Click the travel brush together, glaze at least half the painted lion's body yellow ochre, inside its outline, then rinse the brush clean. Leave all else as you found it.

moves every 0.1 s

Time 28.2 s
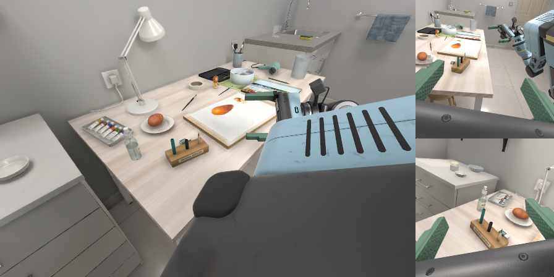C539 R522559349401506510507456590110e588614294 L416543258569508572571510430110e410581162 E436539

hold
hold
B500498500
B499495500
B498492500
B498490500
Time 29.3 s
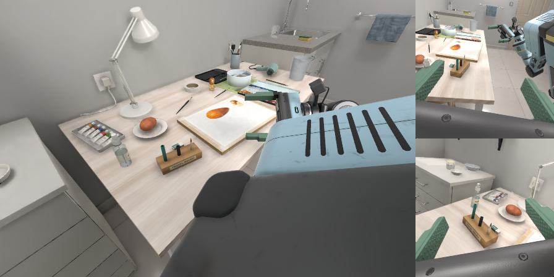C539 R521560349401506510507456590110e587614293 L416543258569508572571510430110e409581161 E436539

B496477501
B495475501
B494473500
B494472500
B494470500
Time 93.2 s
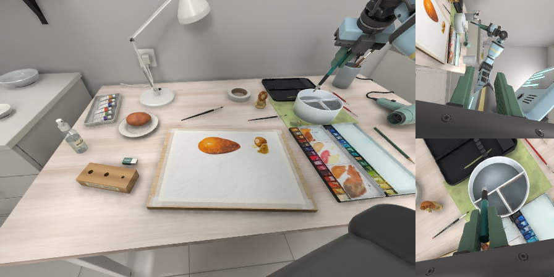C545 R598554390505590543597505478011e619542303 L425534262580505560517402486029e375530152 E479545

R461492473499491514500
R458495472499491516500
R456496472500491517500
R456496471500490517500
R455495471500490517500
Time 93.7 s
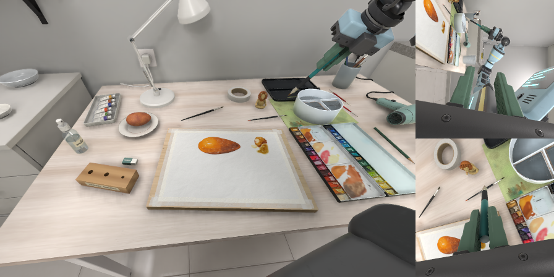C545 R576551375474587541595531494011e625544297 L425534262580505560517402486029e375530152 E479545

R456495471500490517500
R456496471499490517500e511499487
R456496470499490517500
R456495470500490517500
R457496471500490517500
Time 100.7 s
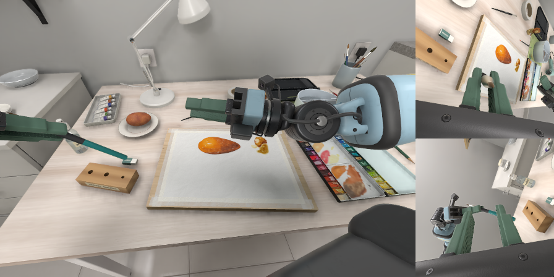C545 R488549323402499520510584553032e617534304 L430556310546569556578439510011e365540217 E479545

L485511512495498517500
L485510511494497518500
L484510511494497518500
L484509511495498517500e508487518
L484510511495498517500e511486519
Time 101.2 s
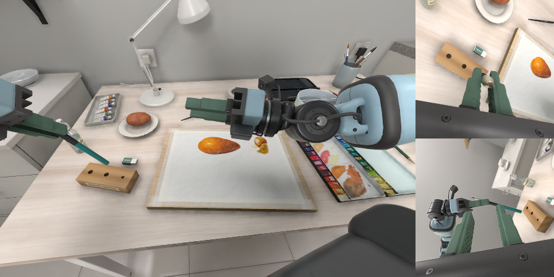C545 R488549323402499520510585553032e617534304 L422561316519585549593468519011e370535227 E479545

L485509511495498518500
L485509511495498518500
L487509509495498515500
L490510507496498511500
L494510504498499507500
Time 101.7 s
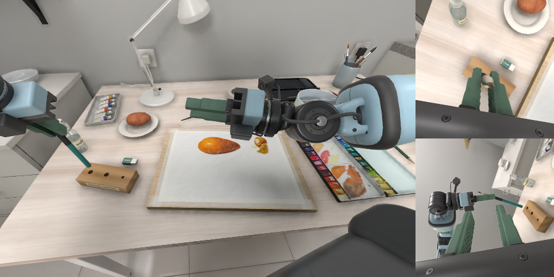C545 R488549323402499520510585553032e617534304 L415566322493591541597497524011e375530237 E479545

L497508501
L499505500
L500502500
hold
hold
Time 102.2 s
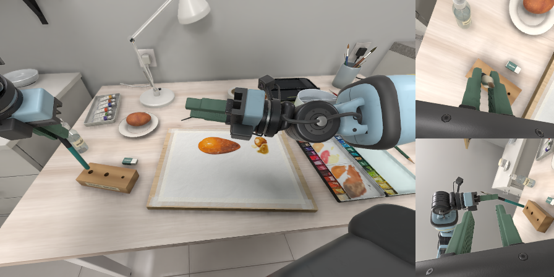C545 R488549323402499520510585553032e617534304 L414569322490591541597500524011e375531237 E479545

L500501500
L500503500
L500505499
L500506499
L500506500
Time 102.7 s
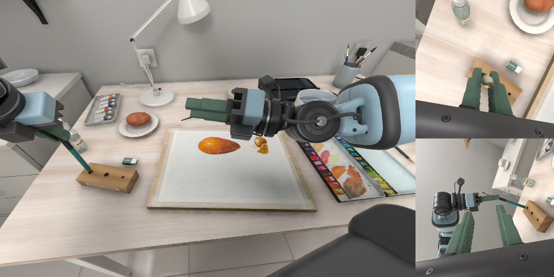C545 R488549323402499520510585553032e617534304 L414571322490591541597500524011e375532237 E479545

L500506500
L500505500
L500505500
L500506500
L500506500
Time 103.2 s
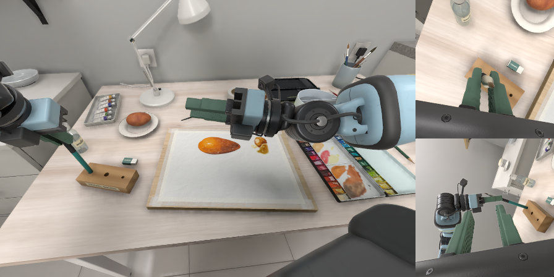C545 R488549323402499520510585553032e617534304 L414574322490591541597500524011e375533237 E479545

L500506500
L500506500
L500506500
L500505500
L500505500
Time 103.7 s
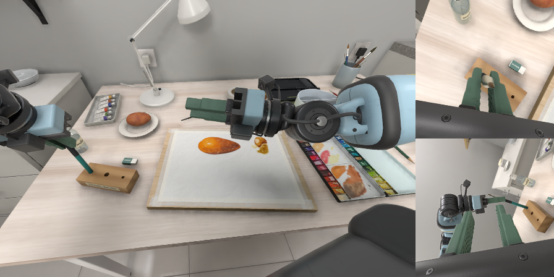C545 R488549323402499520510585553032e617534304 L414577322490591541597500524011e375535237 E479545

L500506500
L500506499
L500506500
L500504500
hold
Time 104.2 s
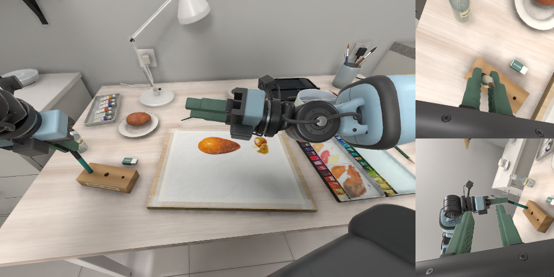C545 R488549323402499520510585553032e617534304 L414580322490591541597499524011e374536237 E479545

hold
L500501500500500500529
hold
hold
hold
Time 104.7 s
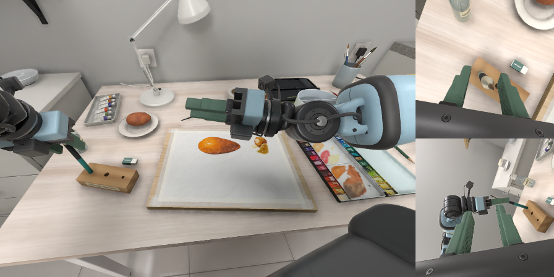C545 R488549323402499520510585553032e617534304 L414580322490591541597500524040e374536237 E479545

hold
hold
hold
L500497497
L501493493e498492495
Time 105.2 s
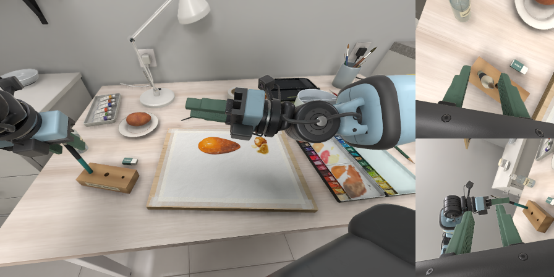C545 R488549323402499520510585553032e617534304 L414579321490591541597500524040e374536236 E479545

L503486486e497489493
L506480479
L506477475
L505477476
L505482481
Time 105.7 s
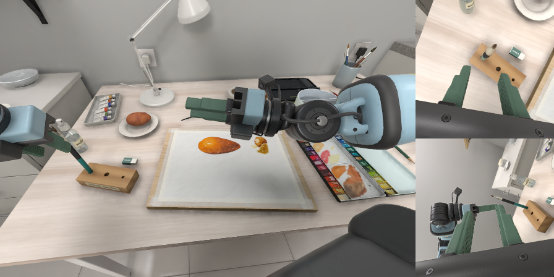C545 R488549323402499520510584553032e617534304 L416569311490591541597500524040e372530230 E479545

L503488487
L501494493
hold
L500500500
hold
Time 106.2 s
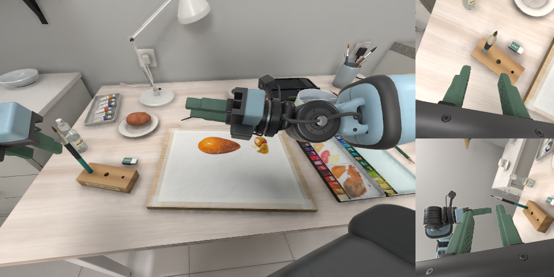C545 R488549323402499520510585553032e617534304 L417566307490591541597500524040e371529229 E479545

hold
hold
hold
hold
hold
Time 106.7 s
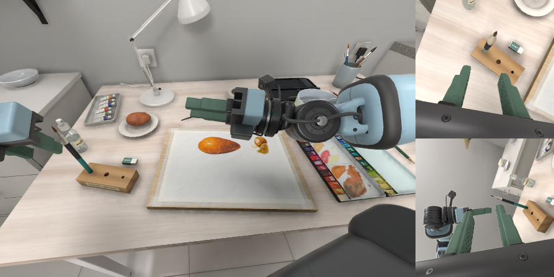C545 R488549323402499520510585553032e617534304 L417566307490591541597500524040e371529229 E479545

hold
hold
hold
hold
hold
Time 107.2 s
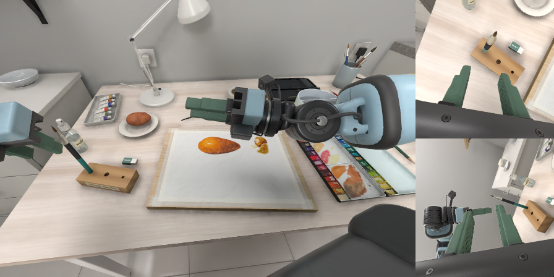C545 R488549323402499520510585553032e617534304 L417566307490591541597500524040e371529229 E479545

hold
hold
hold
hold
hold
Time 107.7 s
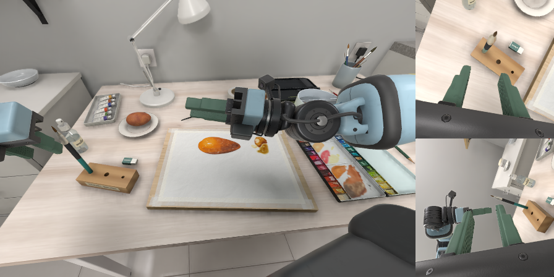C545 R488549323402499520510585553032e617534304 L417566307490591541597500524040e371529229 E479545

done
